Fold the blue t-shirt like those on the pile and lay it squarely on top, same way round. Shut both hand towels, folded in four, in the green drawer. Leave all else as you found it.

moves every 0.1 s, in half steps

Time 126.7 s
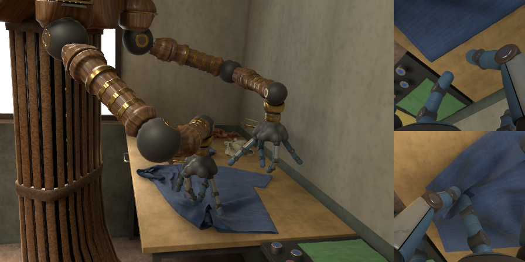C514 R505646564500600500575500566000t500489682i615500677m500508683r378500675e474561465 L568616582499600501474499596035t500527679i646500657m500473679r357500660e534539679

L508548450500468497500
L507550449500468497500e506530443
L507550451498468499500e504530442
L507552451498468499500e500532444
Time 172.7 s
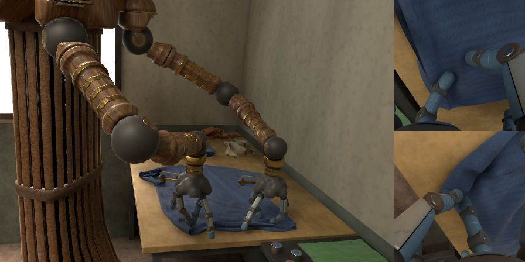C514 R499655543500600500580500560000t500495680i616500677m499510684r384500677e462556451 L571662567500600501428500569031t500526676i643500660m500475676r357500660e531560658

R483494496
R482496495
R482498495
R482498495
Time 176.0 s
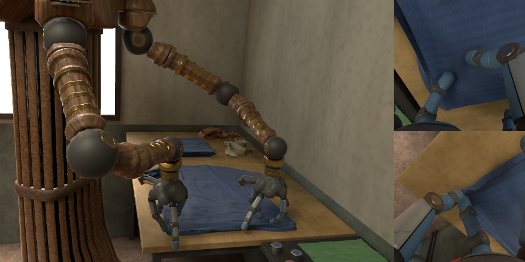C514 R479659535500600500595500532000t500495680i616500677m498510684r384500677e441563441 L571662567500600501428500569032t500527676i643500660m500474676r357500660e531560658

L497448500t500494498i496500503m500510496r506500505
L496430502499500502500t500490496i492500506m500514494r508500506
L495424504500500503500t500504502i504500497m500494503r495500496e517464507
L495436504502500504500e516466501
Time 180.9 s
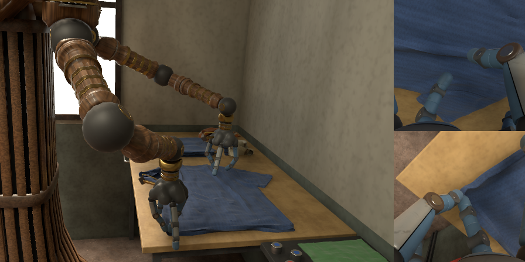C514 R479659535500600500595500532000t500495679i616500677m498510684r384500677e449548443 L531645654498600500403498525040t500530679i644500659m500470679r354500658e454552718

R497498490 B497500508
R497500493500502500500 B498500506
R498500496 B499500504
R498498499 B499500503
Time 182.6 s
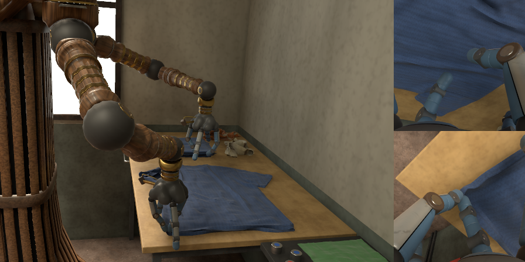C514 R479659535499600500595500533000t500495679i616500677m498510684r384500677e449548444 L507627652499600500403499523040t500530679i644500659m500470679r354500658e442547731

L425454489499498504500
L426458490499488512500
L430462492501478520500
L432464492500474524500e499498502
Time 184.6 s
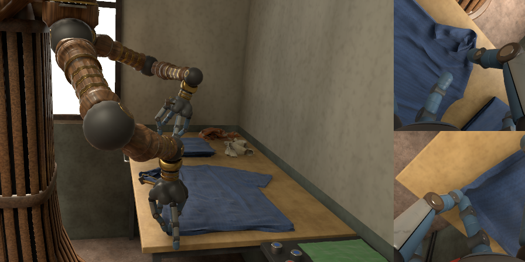C514 R479659535499600500595500533000t500495679i616500677m498510684r384500677e449548444 L468609649464593491410463479040t500530679i644500659m500470679r354500658e433544740

hold
hold
L489518505502500494500t500498499i502500498m500502499
L481538509505500486500t500495498i500500499m500507497r501500501
L475550512505500482500t500499499i502500498m500501499r500500499
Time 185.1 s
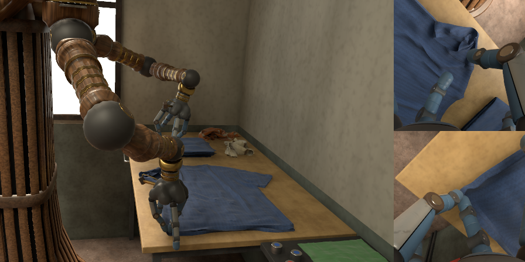C514 R480659535499600500595500533000t500495679i616500677m498510684r384500677e449548444 L467614650468595493408467478036t500528678i643500660m500472678r354500658e430546741

L474554513505500479500t500496498i501500499m500506497r502500501
L472558512503500478500t500493497i499500501m500511495r505500504e456520518
L471558514504500476500t500490496i494500505m500514494r507500505e457516516
L471558514506500477500i492500506r506500505
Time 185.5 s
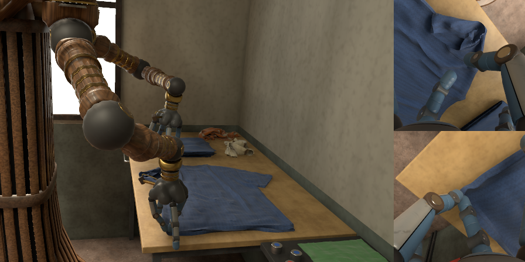C514 R479659535500600500595500533000t500495679i616500677m498510684r384500677e449548444 L462627652484599496404484477019t500521675i640500663m500482673r364500666e421550745

L472556512505500479500t500506504i506500494m500490506r490500492
L476550510504500481500i506500495m500487507r490500492
L479542510504500483500i510500491r492500494
L487524505502500490500r495500495
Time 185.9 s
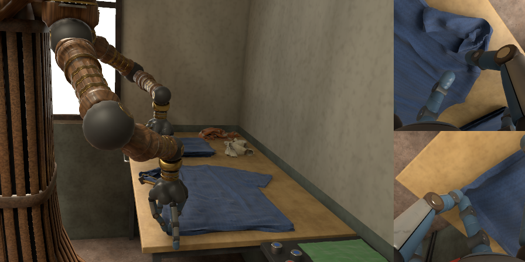C514 R479659535500600500595500533000t500495679i616500677m498510684r384500677e449548444 L457638655498600500403498477032t500526679i643500660m500475678r358500661e412555747

L496508502
L497500500r496500496
Lr497500497
Lt500498500m500501500r495500495
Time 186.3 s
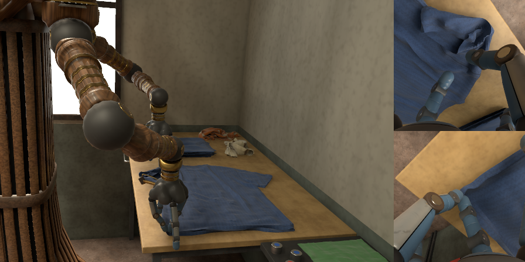C514 R480659535499600500595500533000t500495679i616500677m498510684r384500677e449548444 L457639655500600500403500477034t500527679i646500657m500473679r359500662e411555747

L499498502500504500500t500499500r495500496
L499498502500512500500t500496498i499500502m500506498r496500496
L497500500500518500500t500497500i501500500m500503500r495500495
L497500500500520500500t500497499i499500501m500503499r497500497
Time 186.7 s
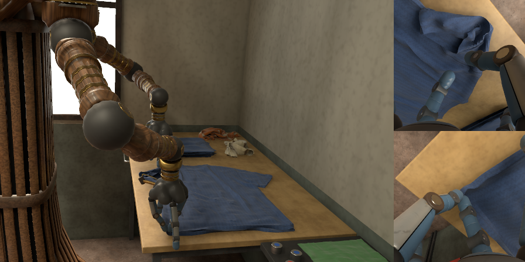C514 R479659535500600500595500533000t500495679i616500677m498510684r384500677e449548444 L457639655500600500402500483029t500524678i646500657m500476678r358500661e412553747

L499500502500522500500t500501501i499500500m500498501r495500496
L498500503500526500500t500499500m500501500e517474504
L498500503500528500500t500495498i500500499m500508497r497500498
L499500502500528500500t500499500i505500496m500501500r497500497
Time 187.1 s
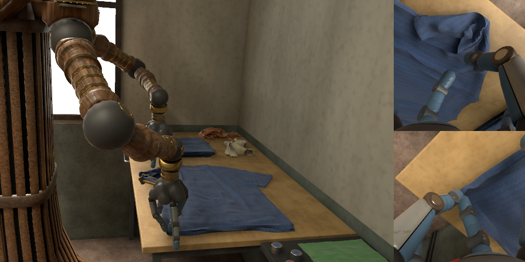C514 R479659535500600500595500533000t500495679i616500677m498510684r384500677e449548444 L457640655500600500400500504024t500522678i640500663m500478678r356500660e415549748

L498500503500530500500t500497499i505500496m500505498r499500499
L496502502500532500500t500503501i506500495m500496502r498500498
L497502500500534500500t500502501i504500496m500497502
L499502502500536500500t500502501m500497502r499500499
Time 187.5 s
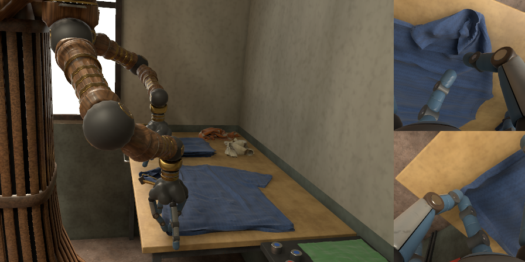C514 R479659535500600500595500533000t500495679i616500677m498510684r384500677e449548444 L457640656500600501404500528024t500522678i645500659m500479678r355500658e418544748

L499504502500536500500e522470500
L498506503500536500500i504500496
L498506503498536499500i505500496
L498506503500536500500
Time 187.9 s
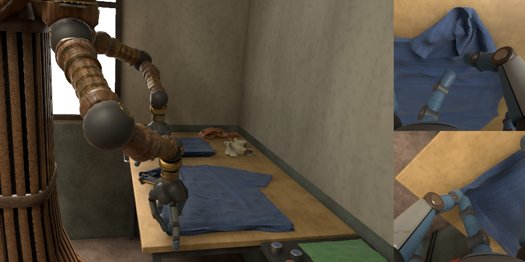C514 R480659535499600500595500533000t500495679i616500677m498510684r384500677e449548444 L457641656500600500416500554025t500523679i643500660m500478679r354500658e422538748

L497508500500538500500
L497508500500538500500i501500499
L497508500500536500500
L497510500499536502500e523478492
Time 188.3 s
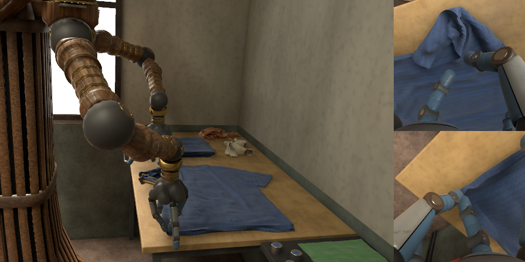C514 R479659535500600500595500533000t500495679i616500677m498510684r384500677e449548444 L457643656500600501434500575025t500523679i647500657m500478679r354500658e427533747

L499512502500534500500e525474493
L499512502500532500500
L497512500500532500500
L498512503500530500500
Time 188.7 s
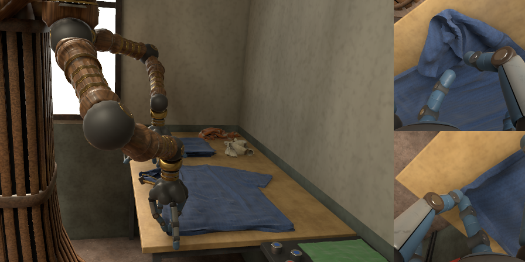C514 R479659535499600500595500533000t500495679i616500677m498510684r384500677e449548444 L457646656500600501456499590025t500523679i647500657m500478679r354500658e432529745

L497512500500528500500
L497512500500526500500
L497520500498520499500
L499530502498512499500
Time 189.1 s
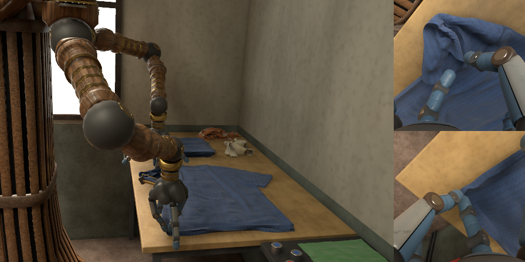C514 R479659535499600500595500533000t500495679i616500677m498510684r384500677e449548444 L457650656500600500474500597025t500523679i647500657m500478679r354500658e434528744

L499542502
L497552500
L497540500500500500500
L497516500
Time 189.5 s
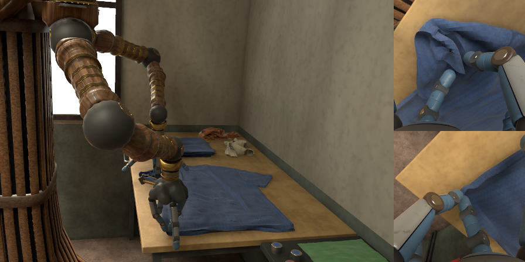C514 R479659535500600500595500533000t500495679i616500677m498510684r384500677e449548444 L457659656500600500476500597025t500523679i647500657m500478679r354500658e434534742

hold
hold
Lt500496500m500504500
Lt500495500m500505500
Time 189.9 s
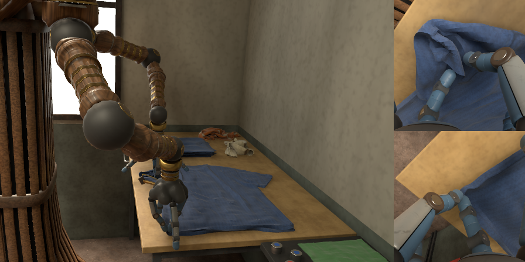C514 R479659535500600500595500533000t500495679i616500677m498510684r384500677e449548444 L457660656500600500476500597022t500521679i647500657m500479679r354500658e434534742

Lt500495500m500505500
Lt500495500m500506500
Lt500495500m500506500
Lt500495500m500506500
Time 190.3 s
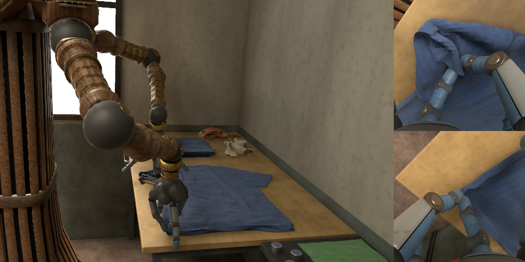C514 R479659535499600500595500533000t500495679i616500677m498510684r384500677e449548444 L457660656500600500476500597011t500515679i647500657m500484679r354500658e434534742

Lt500495500m500506499
Lt500495500m500506499
Lt500495500m500506500
Lt500495500m500506501
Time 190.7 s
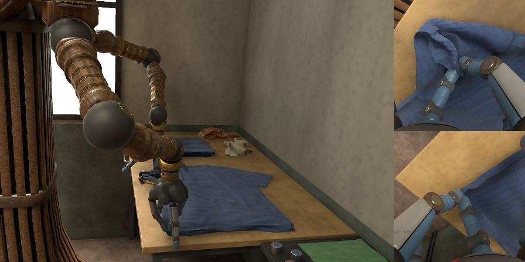C514 R479659535499600500595500533000t500495679i616500677m498510684r384500677e449548444 L457660656500600500476500597000t500510680i647500657m500490680r354500658e434534742

Lt500494499m500507501
Lt500492500m500508499
Lt500492499i499500501m500508497
Lt500491494i496500503m500515493r503500503
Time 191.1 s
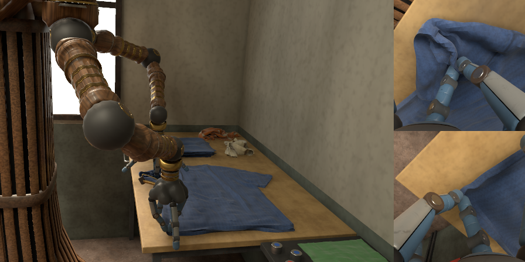C514 R479659535500600500595500533000t500495679i616500677m498510684r384500677e449548444 L457660656500600500476500597000t500507682i646500657m500489684r354500658e434534742

Lt500488491i493500506m500522489r508500506
Li493500506m500523489
Li492500506r508500506
Li492500506r508500506
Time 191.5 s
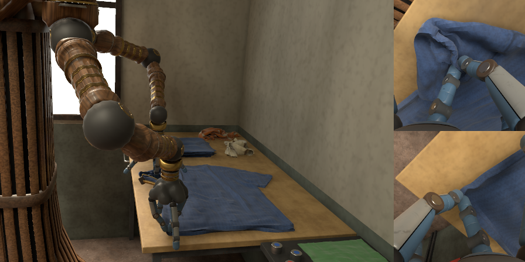C514 R479659535500600500595500533000t500495679i616500677m498510684r384500677e449548444 L457660656500600500476500597000t500510682i639500664m500493683r362500664e434534742

L497498500i492500506r508500505
Li492500505r508500505
Li492500505r508500505
Li492500505r508500505
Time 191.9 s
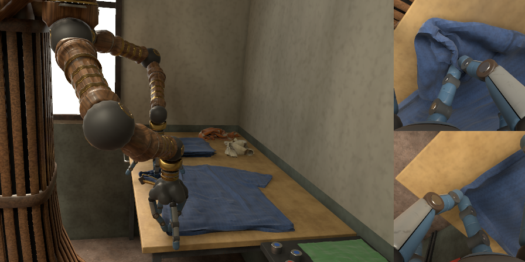C514 R479659535500600500595500533000t500495679i616500677m498510684r384500677e449548444 L457660656500600500476500597000t500511682i628500671m500493683r373500671e434534742

Li492500505r508500505
Li492500504r509500504
Li495500502r507500503
Li497500501r505500502
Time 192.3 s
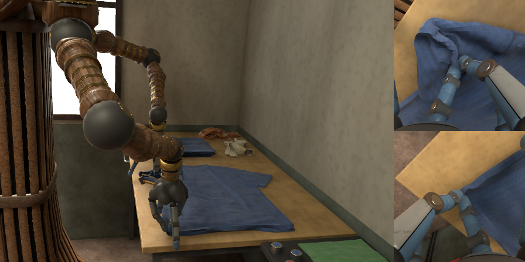C514 R479659535499600500595500533000t500495679i616500677m498510684r384500677e449548444 L457660656500600500476500597000t500511682i620500676m500493683r382500676e434534742

Li496500501
hold
Li497500501r501500501
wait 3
R499488502499500502500 L499484502
R499478502498500503500 L500470500
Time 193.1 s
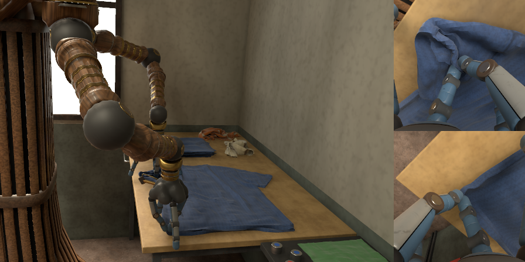C514 R480658535499600500595501533000t500495679i616500677m498510684r384500677e450547444 L457658656500600500476500597000t500511682i615500677m500493683r384500677e434534742

R502474501499502504500 L500464500e508470503
R503476502499502504500 L498464499
R506476502499500504500 L500462500
R506476502499500504500 L499460502
